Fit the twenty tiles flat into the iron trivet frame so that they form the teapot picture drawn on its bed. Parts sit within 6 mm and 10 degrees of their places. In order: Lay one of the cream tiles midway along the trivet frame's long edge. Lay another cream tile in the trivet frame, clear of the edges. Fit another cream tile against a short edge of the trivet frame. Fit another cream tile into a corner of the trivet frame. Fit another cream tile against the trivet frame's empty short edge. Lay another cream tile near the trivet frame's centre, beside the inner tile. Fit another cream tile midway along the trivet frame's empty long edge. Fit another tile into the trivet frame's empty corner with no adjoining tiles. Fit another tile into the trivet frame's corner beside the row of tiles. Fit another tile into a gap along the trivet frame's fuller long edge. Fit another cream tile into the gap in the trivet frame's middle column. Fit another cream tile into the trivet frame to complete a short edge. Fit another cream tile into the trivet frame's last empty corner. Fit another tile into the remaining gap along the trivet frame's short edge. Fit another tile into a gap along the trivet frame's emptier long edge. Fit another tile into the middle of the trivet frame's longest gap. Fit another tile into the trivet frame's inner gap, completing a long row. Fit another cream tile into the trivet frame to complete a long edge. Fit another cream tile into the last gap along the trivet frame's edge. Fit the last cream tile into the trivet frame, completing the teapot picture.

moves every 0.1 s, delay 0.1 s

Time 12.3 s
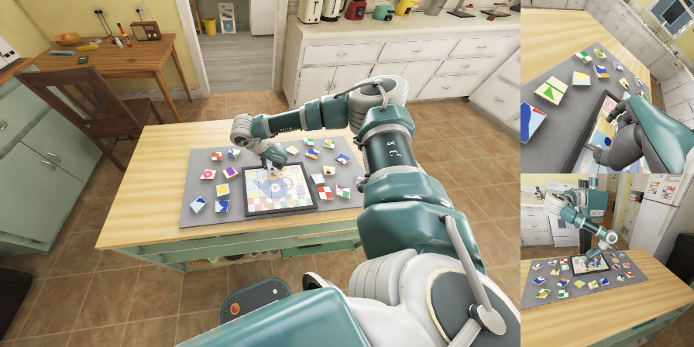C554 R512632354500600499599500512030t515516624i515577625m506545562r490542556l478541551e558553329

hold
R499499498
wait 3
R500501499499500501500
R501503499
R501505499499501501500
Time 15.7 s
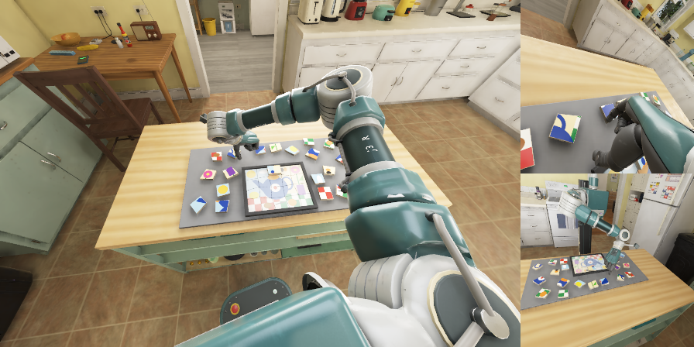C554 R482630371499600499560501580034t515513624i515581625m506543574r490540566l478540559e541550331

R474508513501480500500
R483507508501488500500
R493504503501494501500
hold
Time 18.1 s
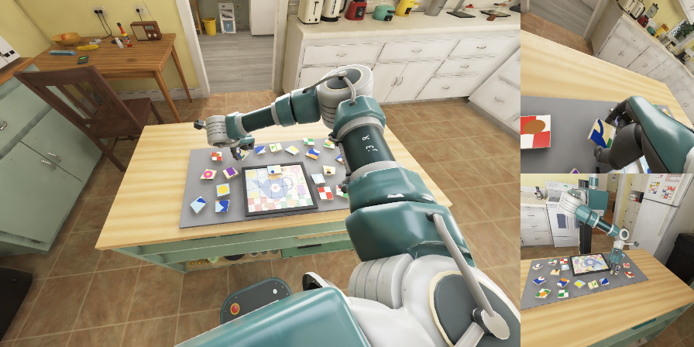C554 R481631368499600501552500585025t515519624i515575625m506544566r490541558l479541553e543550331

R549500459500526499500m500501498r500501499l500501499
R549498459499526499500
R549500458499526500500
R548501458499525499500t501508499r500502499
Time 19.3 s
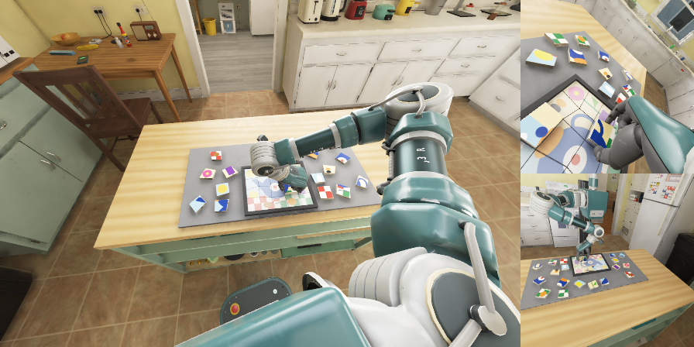C554 R526633331500600501598500521026t515519624i515575625m506545563r490543556l478542551e574553323

R500501499499501500500
R500502499
R500502499
R499502499
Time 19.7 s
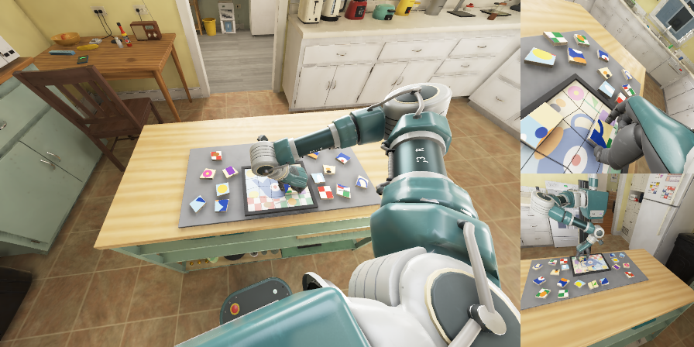C554 R526634331500600500598500520026t515519624i515575625m506545563r490543556l478542551e574554323

R499502499
R499502499
hold
hold
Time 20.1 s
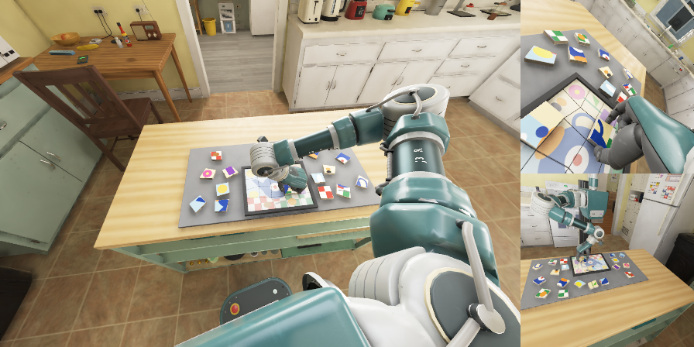C554 R526635331500600500598500520026t515519624i515575625m506545563r490543556l478542551e574554323

Rt500506499i500494499
Rt500502500i500498500
Rt500499500i500501500
Rt500499500i500501500
Rt500498500i500502500
Ri500501500
R500499498
R500493498t500499500m500499504r500499502l500499501
R500486501m500499506r500498506l501498505
R501484510500496500500i500501500m500500506r500498504l500499503
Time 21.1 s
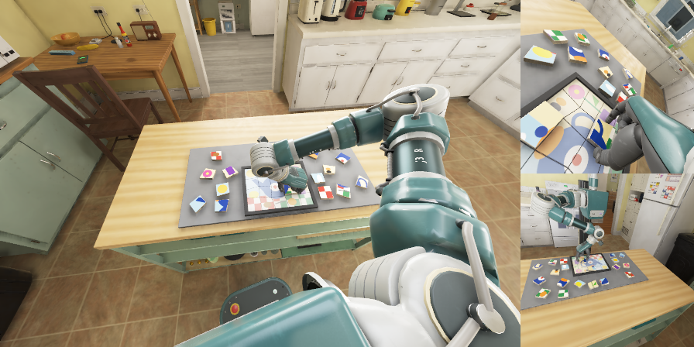C554 R526634331500600500598500520029t515516624i515577625m506544563r490543556l478542551e574554323

R503487521500492500500m500500506r500497504l501499506
R505491534500488500500m500500506r500498504l500499504
R506496542500485500500
R507498549501482500500l500500502
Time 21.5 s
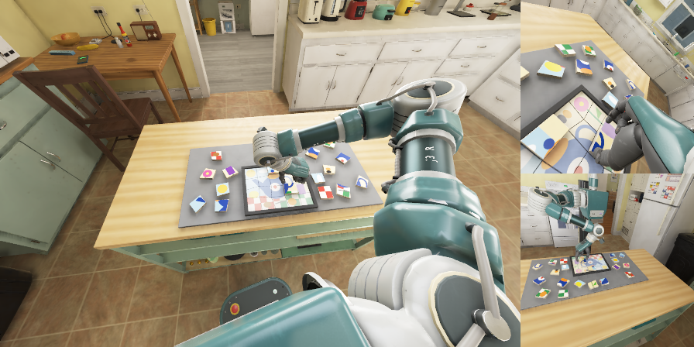C554 R527629339500600499595500530030t515516624i515578625m506544572r490540562l479540557e577550321

R508499551501481500500r500500502
R508499553501481500500l501500501
R508499552501481500500r500501501e503496498
R508501549501482500500r500501501e501495499
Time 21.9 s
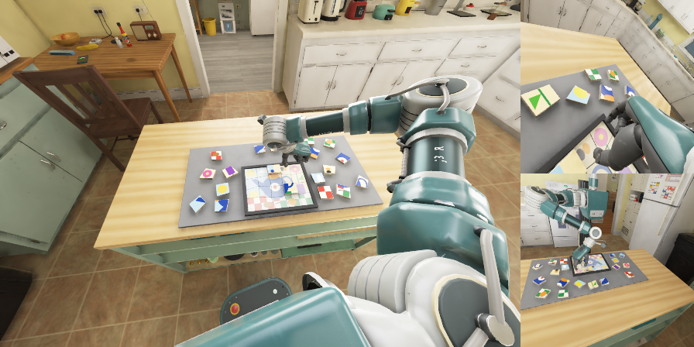C554 R530629360500600500585500553030t515516624i515578625m506544574r490539565l479540559e579549320

R507503545501483500500e498499501
R505506536501487500500
R504507525501491500500
R502505512501495500500
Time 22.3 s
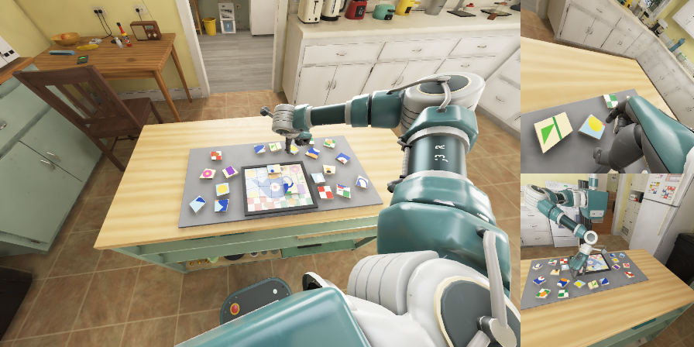C554 R533630378500600500571500571030t515516624i515578625m506544574r491540566l479539560e579548320

hold
hold
hold
R499499499
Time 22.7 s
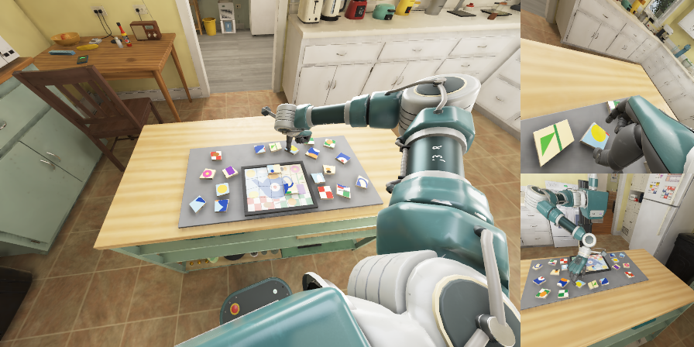C554 R534631382500600500567500574030t515516624i515578625m506544574r491540566l479539560e579548320

hold
R498499499
hold
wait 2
R499505499
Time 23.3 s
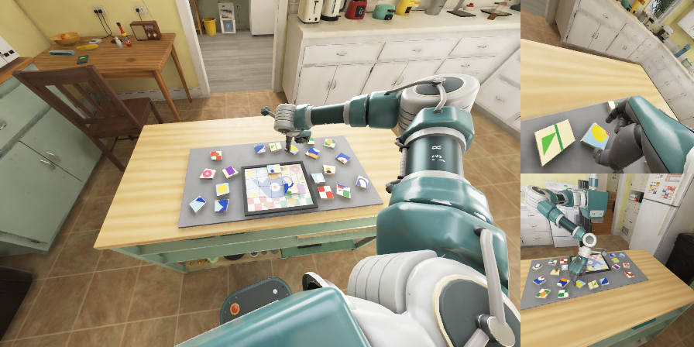C554 R533631382500600500568500574030t515516624i515578625m506544574r491540566l479539560e579548320

R498511499
R498513499
R499511499t500503500i500498500
Rt500508500i500492500
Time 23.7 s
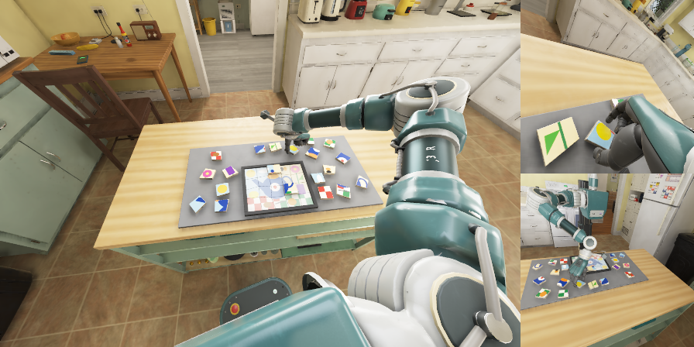C554 R533636382500600500568500574030t515516624i515578625m506544574r491540566l479539560e577550321

R500502498t500501500i500497500
Rt500505500i500495500m500500499r500500499l500500499
Rt501508499i501493499m500500497r500500497l500500497
Ri501492499
R499498499t501509499i501492499m500500497r500500497
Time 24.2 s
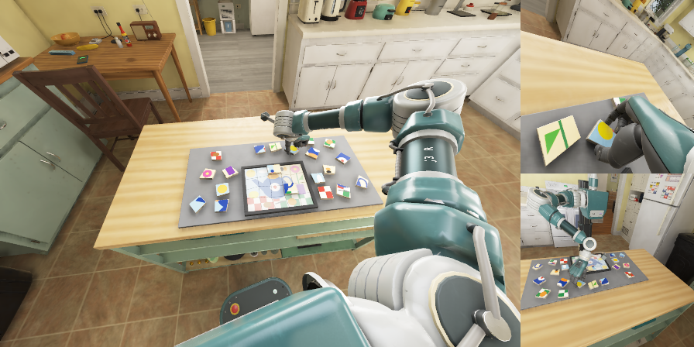C554 R533637382500600500568500574023t515520624i515573625m506544573r491540565l479539559e577551321

R499491499m500500497r499500497l501500498
R498483498500501500500t500509498m500500497l501501498
R494480492500507500500t500508498i500491498m500500497r500500497l501501498
R489483485500516500500m500500497r500501497l500500498
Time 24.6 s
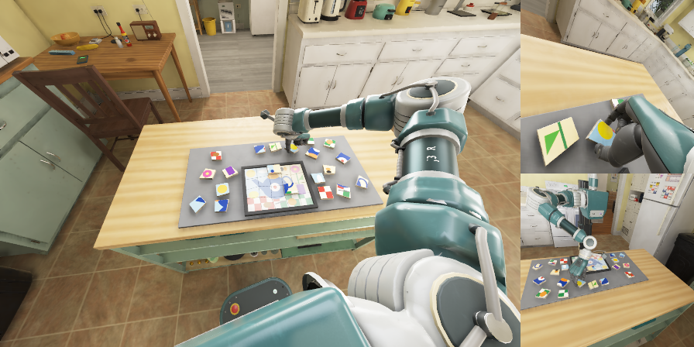C554 R533634382500600500568500574020t515522625i515572625m506544569r490540561l479540556e578550320

R482489477500525500500
R477495470500532500500m500500497r500501497l500500498
R474498466500537500500
R473499464500540500500
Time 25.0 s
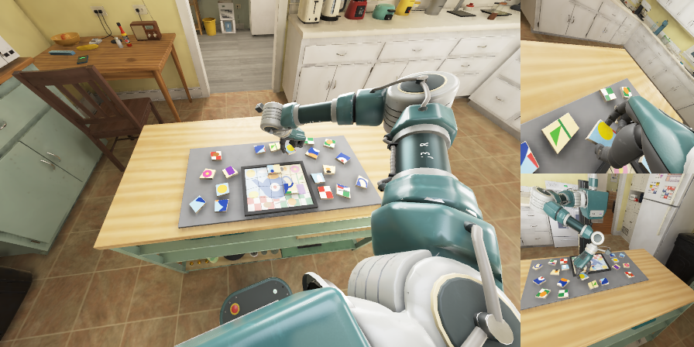C554 R527629374500600501587500549021t515522624i514571625m506544565r490541558l479540553e571549324

R472500464500540500500i502492499m500501498r499501499l500501499
R472500463500540500500
R473500464499540500500
R473500464499541500500r500501499l500501499
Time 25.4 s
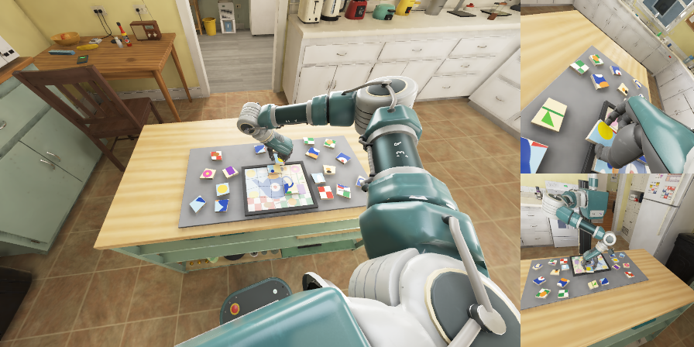C554 R516629360500600501600500496021t515522624i515572625m506545563r490542557l478541552e560553328

R473500464499541500500
R473500464500540500500
R473500464500540500500e486480504
R473500464500540500500e490477503
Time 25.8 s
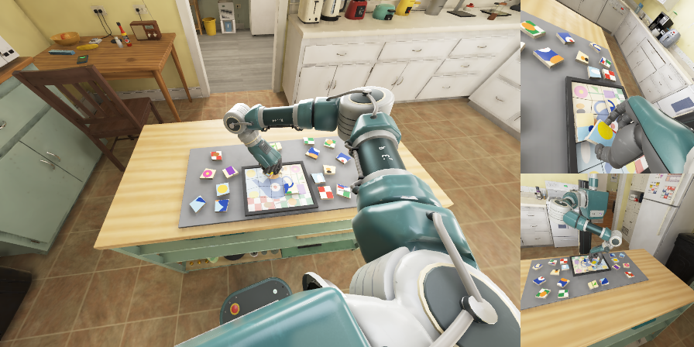C554 R506629346500600501582500443021t515522624i516572625m506545562r490543556l478542551e554559329

R474500467500539500500e500491500
R477505468499535501500e506509499
R482507476500528501500
R487509482500520501500
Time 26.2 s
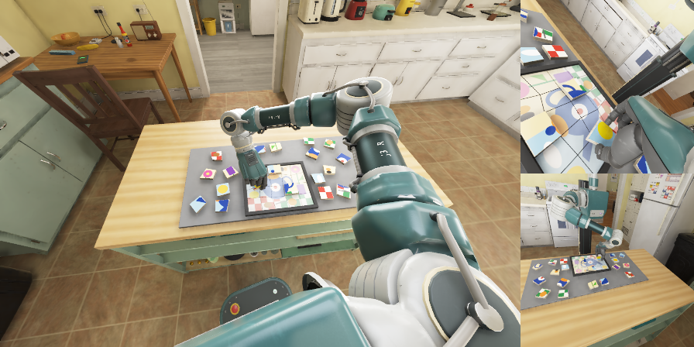C554 R496630332501600500542500409021t515522624i516572625m506545562r490543556l478542551e552555330

R492506490500511501500
R497502495
hold
hold
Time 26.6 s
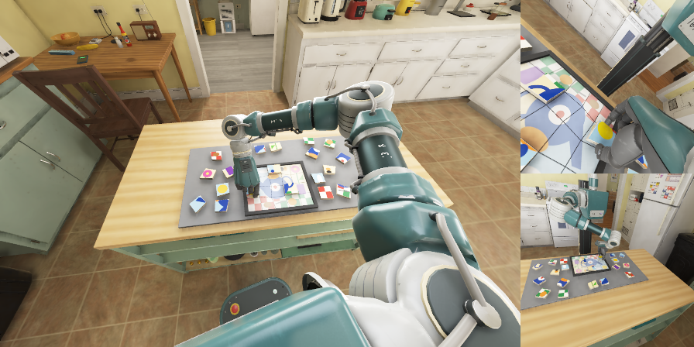C554 R492632328500600500525500403021t515522624i516572625m506545562r490543556l478542551e554556330

hold
hold
hold
R500500499
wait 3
R500502499499501500500
R500504500498502500500
